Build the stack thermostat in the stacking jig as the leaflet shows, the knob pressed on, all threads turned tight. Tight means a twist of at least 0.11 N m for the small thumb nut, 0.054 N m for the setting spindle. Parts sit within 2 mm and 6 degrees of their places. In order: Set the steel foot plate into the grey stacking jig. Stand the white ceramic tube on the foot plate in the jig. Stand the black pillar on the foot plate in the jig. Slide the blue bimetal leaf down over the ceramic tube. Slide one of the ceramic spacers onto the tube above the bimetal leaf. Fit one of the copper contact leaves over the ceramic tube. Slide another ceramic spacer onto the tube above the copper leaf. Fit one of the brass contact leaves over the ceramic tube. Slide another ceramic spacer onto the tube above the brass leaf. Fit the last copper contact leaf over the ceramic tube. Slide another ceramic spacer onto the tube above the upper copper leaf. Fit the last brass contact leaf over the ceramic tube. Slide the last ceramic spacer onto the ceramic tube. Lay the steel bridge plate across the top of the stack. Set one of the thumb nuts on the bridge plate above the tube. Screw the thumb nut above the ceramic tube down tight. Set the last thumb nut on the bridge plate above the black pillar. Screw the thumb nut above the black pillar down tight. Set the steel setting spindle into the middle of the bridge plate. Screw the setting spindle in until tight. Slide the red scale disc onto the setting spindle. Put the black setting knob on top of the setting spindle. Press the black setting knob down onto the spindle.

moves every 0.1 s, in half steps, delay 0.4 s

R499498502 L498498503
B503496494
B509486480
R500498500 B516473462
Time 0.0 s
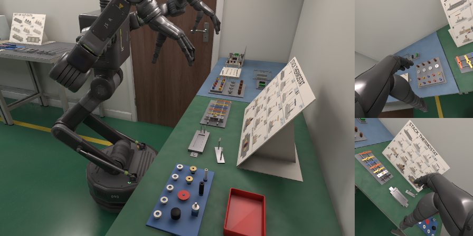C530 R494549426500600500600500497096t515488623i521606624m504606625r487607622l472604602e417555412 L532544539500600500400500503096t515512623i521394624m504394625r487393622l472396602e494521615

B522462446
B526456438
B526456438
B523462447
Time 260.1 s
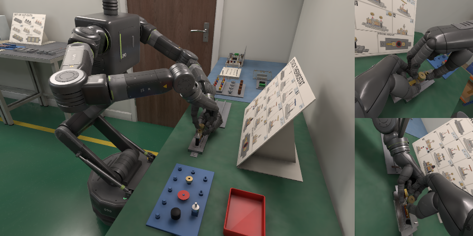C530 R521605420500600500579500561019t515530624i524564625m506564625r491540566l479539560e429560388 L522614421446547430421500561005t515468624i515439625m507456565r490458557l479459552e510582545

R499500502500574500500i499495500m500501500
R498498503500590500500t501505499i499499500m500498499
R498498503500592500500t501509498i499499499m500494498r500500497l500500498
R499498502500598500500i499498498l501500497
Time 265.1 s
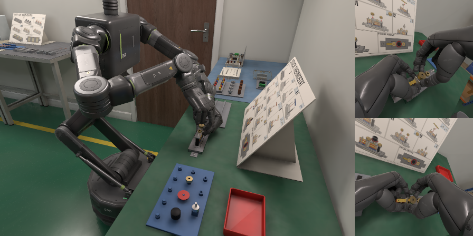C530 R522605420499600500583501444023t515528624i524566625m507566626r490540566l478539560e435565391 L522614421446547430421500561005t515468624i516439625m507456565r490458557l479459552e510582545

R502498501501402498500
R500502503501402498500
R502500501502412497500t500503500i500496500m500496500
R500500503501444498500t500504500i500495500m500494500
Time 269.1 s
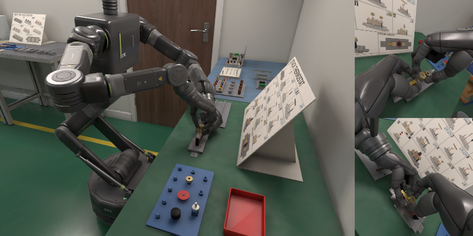C530 R521606420499600500600501495013t515532624i524558625m506561625r491540563l479539557e426560387 L522614421446547430421500561006t516469625i516440625m507456565r490458557l479459552e510582545

R499496502498550499500t501500500i500501500m500501500r500500502l500500501
Rt500499500m500501500
Rt500498500i500502500m500501500 L499496502
Rt500498500i500502500m500502500
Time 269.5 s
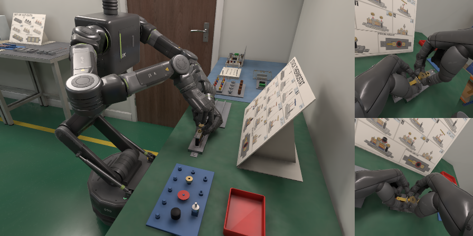C530 R521606420500600501576501435013t515532624i524558625m506560625r491540561l479540555e435564390 L522614421446547430421500561006t516469625i516440625m507456565r490458557l479459552e510582545

Rt500497500i500503500m500504500
Rt500499500i500503500m500503500
hold
Ri500503500m500501500r500500501l500500501
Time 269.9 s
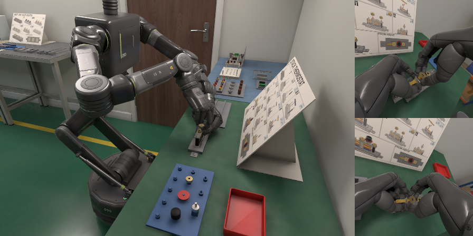C530 R521606420500600500567500426017t515530624i524561625m506562626r491540563l478540557e440566393 L522614421446547430421500561006t516469625i516440625m507456565r490458557l479459552e510582545

Rr500500502l500500502
hold
Rr499500502
Rl501500501
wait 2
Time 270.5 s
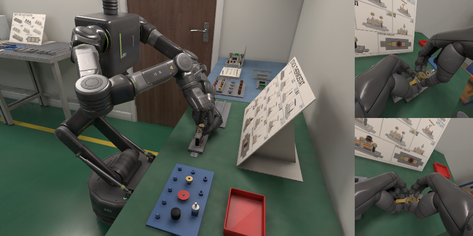C530 R521606420500600500567500426023t515528624i524566625m506566626r490540565l478540558e440566393 L522614421446547430421500561006t516469625i516440625m507456565r490458557l479459552e510582545

R500494503500458500500 Lt499491497i500504499
R500492503502416501500
R498490499500388500500
R497492500500382500500e428470473
R499496502500388497500e450468481
R500496503501396498500
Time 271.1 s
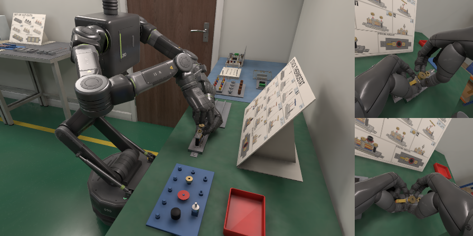C530 R522605421500600500577501437023t515528624i524566625m506566626r490540566l479539559e435564390 L522614421446547430421500561006t516469625i516440625m507456565r490458557l479459552e510582545

R500498500501402498500
R500500500501402498500
R500502500502412497500t500503500i500496500m500495500
R499502504501444498500t500504500i500495500m500494500
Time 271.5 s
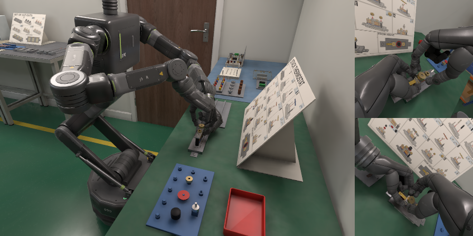C530 R521605420499600500600501505023t515528624i524566625m506566626r490540566l479539559e426559387 L522614421446547430421500561005t515468624i515439625m507456565r490458557l479459552e510582545

Rt500504500i500495500m500494500
Rt500499500i500495500m500494500
R499498502498510499500i500495500m500494500
R499500502498540499500i500495500m500499499
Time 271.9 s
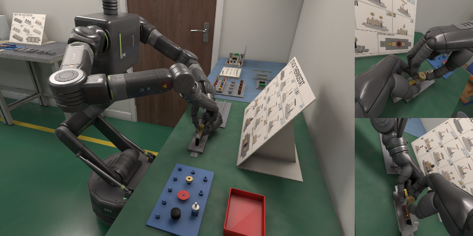C530 R521605420499600500580500560019t515529624i524564625m506563626r490540566l479539559e429560388 L522614421446547430421500561005t515468624i516439625m507456565r490458557l479459552e510582545

R497500500500572500500i500494500
R496500502500590500500t501505499i499498499m500495498
R499498502500594500500t501509498i498497498m500492498r500501498l500500498
R499498502500596500500r500500497
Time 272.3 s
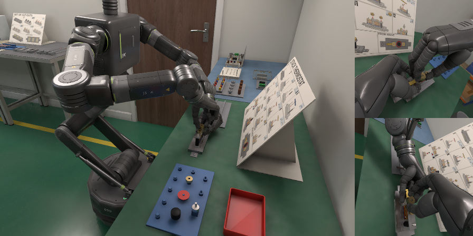C530 R522605420500600500577500563015t515528625i524558626m506558627r490540566l479539559e429560388 L522614421446547430421500561005t515468624i515439625m507456565r490458557l479459552e510582545

R499500502500604500500r500500497l500500497
R499498502500612500500i500497499m499493497r500500497
R499498502500618500500r500500497l501501498
R499498502500606500500t500504499i500498499m499495498r500500499
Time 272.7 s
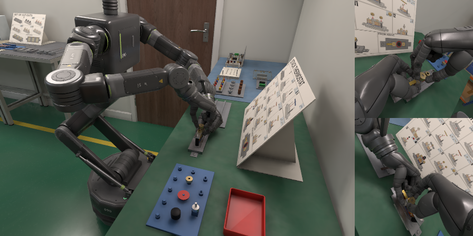C530 R521606421500600500600500509012t515530624i523556625m507559626r490540565l479540558e426559387 L522614421446547430421500561005t515468624i516439625m507456565r490458557l479459552e510582545

R498498503499568502500t500501500i499500500m500498500r500500501l500500501e555510523
R498496503499516502500t501500500i499502500m500498499r500500502
R496494502500454503500t501499500i500503501m500499499
R496492502500410503500t501498499i500503500m500499498
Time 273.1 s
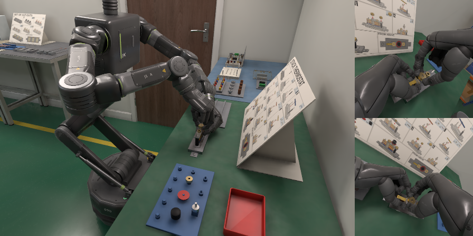C530 R522606420500600501581500441013t515530624i524555625m507560627r490540561l479540555e437564391 L522614421446547430421500561006t515468624i516439625m507456565r490458557l479459552e510582545

R496492502500388500500t501497500i500503500m500501499
R498494503500384500500t500496500i500504499m500503499
R500496503501388498500t500499500i500503500m500503500e453472483
R502496501501396498500t500501500i500502500
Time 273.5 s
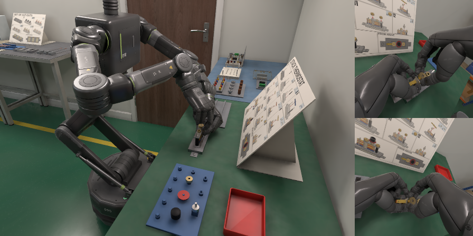C530 R522605420500600501580501440016t515529624i523558625m507562627r490540563l478540556e434562390 L522614421446547430421500561006t515468624i516439625m507456565r490458557l479459552e510582545

R502496501502402497500
R502498501502404497500i500503500m500503499r500500502l500500501
R502498501502418497500t500504500i501496500m499493499r500500503l501499503
R500500503501450498500t500505500i501496500m499493499r500500503
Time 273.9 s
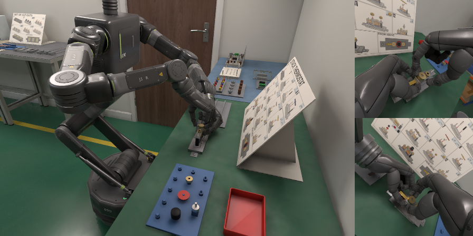C530 R521605420498600500600502508023t515526624i523563625m507564626r490540563l478540556e426558387 L522614421446547430421500561006t515468624i516439625m507456565r490458557l479459552e510582545

Ri500496500
Rt500499500i500495500m500497500
R499498502500514500500m500499500
R499500502500544500500i500495500
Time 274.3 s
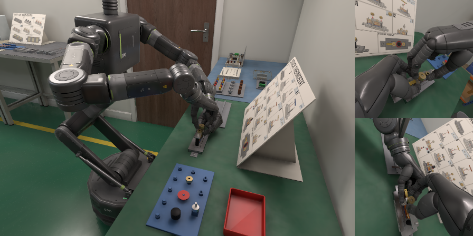C530 R521605420500600500579500561018t515529624i524562625m507562626r490540565l479539559e429559388 L522614421446547430421500561006t515468624i516439625m507456565r490458557l479459552e510582545

R499500502500574500500t500505499i499499499m500498499r500500499
R498498503498590499500t500506499i499499499m500497499r500500497l500500498
R499498502498594499500t500506499m500496498l500500497e493518503
R499498502500598500500t501506499i499497499r500500497
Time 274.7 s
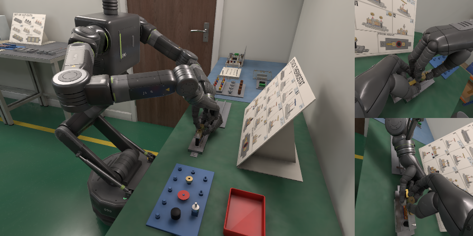C530 R522605420499600500580500560014t515529624i524557626m506559626r490540566l479539559e428559387 L522614421446547430421500561006t515468624i516439625m507456565r490458557l479459552e510582545

R500498503500606500500m500495498r500500497l501501497
R500498503500614500500r500500497
R500498503500618500500r500500497l500501498
R499498502500602500500t500504499i500498499m500497499r500500499l500500499e575522532
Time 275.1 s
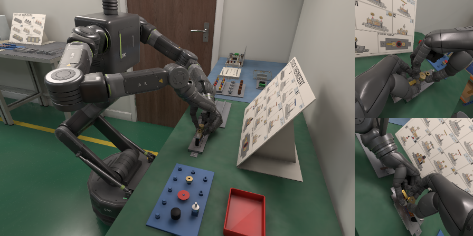C530 R521606420500600500600500508013t515530624i524558625m506559626r490540563l479539557e426561387 L522614421446547430421500561006t515468624i516439625m507456565r490458557l479459552e510582545

R498498503499562502500t500501500i500499500m500499500r500500501l500499501
Rt500499500i500501500m500501500l500500501
R498498503t501498500i500502500m500501500l500500501
R499498502500500500500t501498500i500503500m500502500r500500501
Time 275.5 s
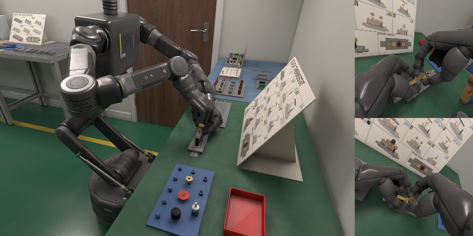C530 R521606420500600501579501439013t515530624i524557625m507559626r490540560l479540554e438566392 L522614421446547430421500561006t515468624i516439625m507456565r490458557l479459552e510582545

Rt500497500i500503500m500502500
Ri499503500m500503499
Rt500499500
Rt500501500i500504500m500503500r500500502l500500502
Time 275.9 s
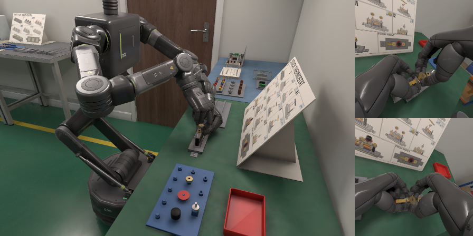C530 R521606420500600501567501426017t515529624i524560625m507561626r490540561l478540555e440566393 L522614421446547430421500561006t515468624i516439625m507456565r490458557l479459552e510582545

Rl501499502
Rr500500502l501499502
Rr500500502l500500502
hold
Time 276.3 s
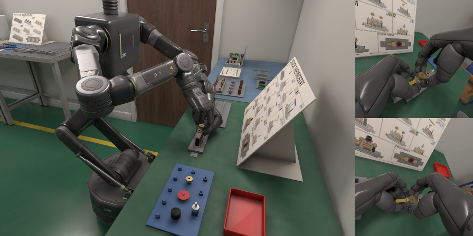C530 R521606420500600501567501426022t515527624i523563625m507564625r490540562l478540556e440566393 L522614421446547430421500561006t515468624i516439625m507456565r490458557l479459552e510582545

hold
R500494503500458500500r500501501
R499490504500414500500
R497490500500386500500
R497492500498384499500 L500496503
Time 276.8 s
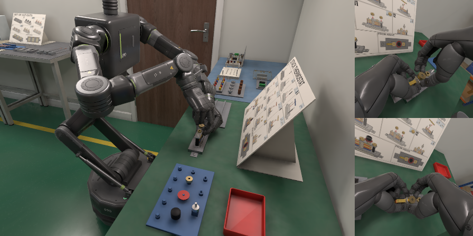C530 R521606420500600501567501426023t515528624i524566625m507566626r490540565l478539559e440566393 L522614421446547430421500561006t515468624i516439625m507456565r490458557l479459552e510582545

R499494502500390497500e454466482
R500496503501396498500 Lt501492498
R500496500501400498500
R500500500501402498500
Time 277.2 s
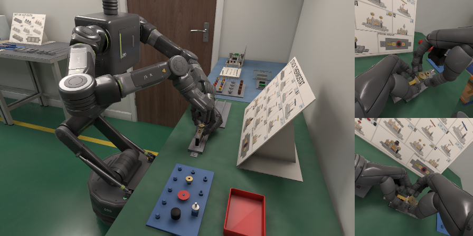C530 R521605420498600500598502479023t515528624i524566625m507566626r490540566l478539559e429562388 L522614421446547430421500561005t515468624i515439625m507456565r490458557l479459552e510582545

R502500501502414497500t500504500i500496500m499495500
R499502504501446498500t500505500i500495500m499494500
Rt500505500i500495500m500494500
R498500503t500499500i500495500m500494500
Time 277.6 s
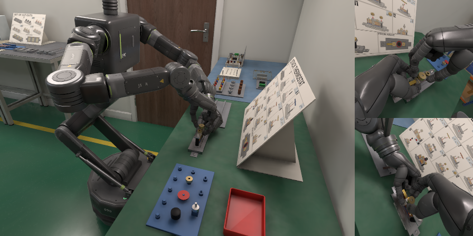C530 R521605420499600499590501544023t515528624i524566625m507566626r490540566l478539559e427559387 L522614421446547430421500561006t516468624i516439625m507456565r490458557l479459552e510582545

R499500502500510500500i500495500m500499500
R499500502500542500500i500494500m500500499
R497500500500574500500t500505499i499499499m500497498
R498498503500592500500t501509498i499498498m500494498r500500498l501500499
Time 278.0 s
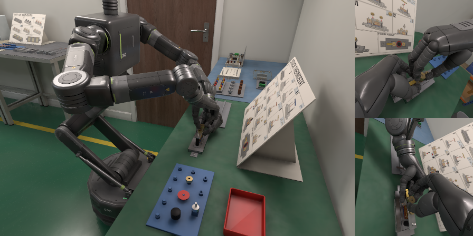C530 R521605420500600500577500564015t515530625i524560626m506560626r490540566l478539559e429561388 L522614421446547430421500561006t516468624i516439625m507456565r490458557l479459552e510582545

R499498502500596500500t501509498i499498498r500500497l501500497
R500498503500600500500i499497499
R500498503500608500500r500500497l500500497
R500496503500616500500t500506498r499500497
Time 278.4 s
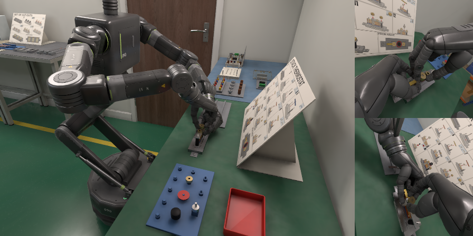C530 R521606420500600500593500537013t515531624i524558625m506560626r490540566l478539559e426560387 L522614421446547430421500561006t516468624i516439625m507456565r490458557l479459552e510582545

R500496503500618500500m499493497l500501498
R500496503500598500500t500504499i500498499m500496498r500500499l500500499
R498496503499560502500t501501500i500501500m500499500r501500501l500500501
R498494503499504502500t501500500i500502500m500501500r501500502
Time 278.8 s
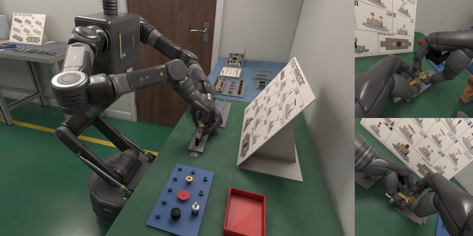C530 R521606420500600501593501462012t515532624i523558625m507560626r490540561l479539555e431562389 L522614421446547430421500561006t516468624i516439625m507456565r490458557l479459552e510582545

R498492503499444502500t501499500i500502500m500501500
R497492500499404502500t501498500i500502500m500501499e429470469
R496492502500386500500t500497500i500503500m500502499e423466469
R499494502501384498500t500497500i500503500m500503500e438466477
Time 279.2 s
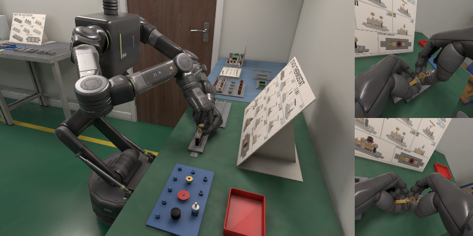C530 R522605420500600501569500428015t515531624i524559625m507562627r491540562l478540555e440566393 L523614421446547430421500561006t516469624i516440625m507456565r490458557l479459552e510582545

R500496503501392498500t500499500i500503500
R502498501501398498500i500501500
R500500503501402498500i500502500m500502500r499500502l500500502
R500500500501404498500t500501500i500501500m500499499r499500504l500499504
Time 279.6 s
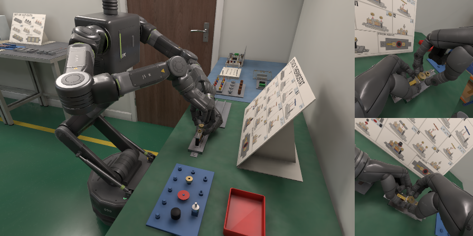C530 R521605420499600500597501477019t515528624i524562625m507563626r491540562l479540556e430562388 L522614421446547430421501561006t516468624i516440625m507456565r490458557l479459552e510582545

R500500503501424498500t500505500i500496500m500493499
R500502503501458498500i500496500m500494499
Rt500505500i500496500m500495500 Lt499492498
Rt500499500i500496500m499500500 L499496504
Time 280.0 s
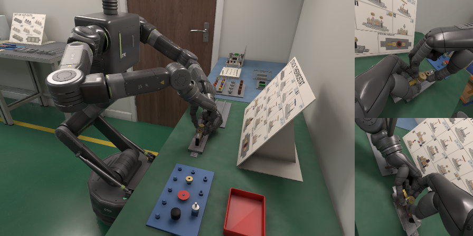C530 R521605420499600500587501549022t515528624i524564625m507565626r490540565l478539558e427559387 L522614421446547430421500561006t516468624i516440625m507456565r490458557l479459552e510582545

R499498502500522500500i500496500
R499500502500554500500t500502499i500499500m500499499e477484491
R498498503500582500500t500507498i499499499m500497499r500500499l501501499
R498496503498590499500t500506499r500500497l501501498
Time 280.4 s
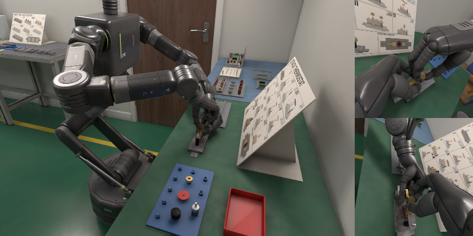C530 R521605420500600500577500564014t515531625i524560625m507560626r490540566l478539559e429560388 L522614421446547430421500561006t516468624i516440625m507456565r490458557l479459552e510582545

R499496504500592500500t501505499l501500497e499510502
R500498503500600500500t502505499i500497499m500496499r500500497l500500497
R500498503500610500500t502506499r500500497
R500496503500616500500r500500497l500501498
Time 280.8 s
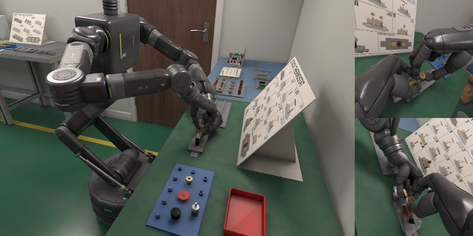C530 R521606420500600500597500526013t514531624i524559625m506560625r490540565l479539558e425558387 L522614421446547430421500561006t515468624i516439625m507456565r490458557l479459552e510582546

R500496503500616500500i499497499m500496498
R500496503500590500500t500503499i499499499m500498499
R499496504497550500500t500500499i500501500m500501500r500500501l500499501
Rt500499500
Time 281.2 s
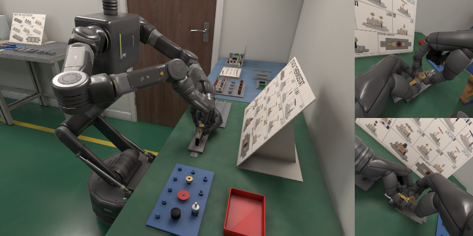C530 R521606420500600501591501458013t515532624i524559625m506560626r490540561l479540555e432562389 L522614421446547430421500561006t515468624i516439625m507456565r490458557l479459552e510582546

Rt500498500i500502500m500502500
R499498502t500498500i500502500m500502500r500500501
Rt500497500i500503500m500503500
R499498502t500498500i500503500
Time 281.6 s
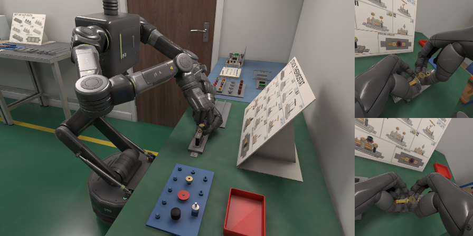C530 R521606421500600500567500426015t514531624i524561625m506561626r490540561l478539555e441566393 L522614421446547430421500561006t515468624i516440625m507456565r490458557l479459552e510582545

Rm500503500r500500502l500500502
Rt501500500i500502500
Rr500500502
Rr500500502l501500502
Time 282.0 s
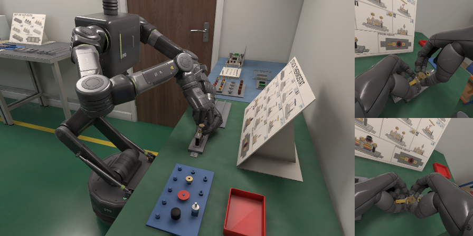C530 R521606420500600500567500426021t514528624i524564625m506564626r490540562l478539556e441566393 L522614421446547430421500561006t515468624i516440625m507456565r490458557l479459552e510582546

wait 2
R499494502502458501500l500500501e464482481
R500492503502416501500 L499498502
R497490500501388498500
R498492503501384498500
R499494502501388498500e451470482
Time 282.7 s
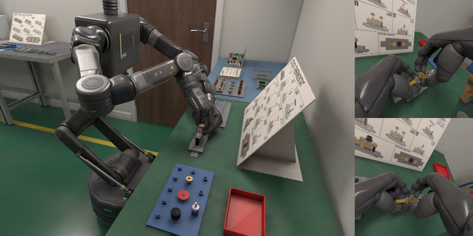C530 R521606421500600500568500427023t515528624i524566625m506566626r490540566l479539559e439565392 L522614421446547430421500561006t515468624i516440625m507456565r490458557l479459552e510582546

R502496501500396497500
R500498500501400496500
R499500502501402498500
R500500500501412498500t500503500i500497500m500495499
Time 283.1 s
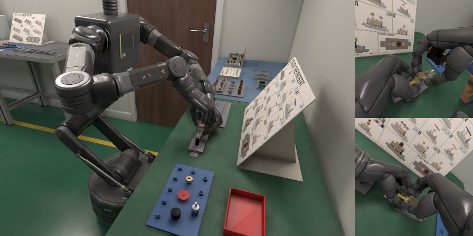C530 R521605421498600500599502487023t515528624i524566625m506566626r490540566l479539560e427560387 L522614421446547430421501561005t515468624i516439625m507456565r490458557l479459552e510582545

R500502503501444498500t500504500i500496500m500494499
Rt500504500m500495500
Rt500499500i500496500m500496500
R498498503500510500500i500496500m500496500
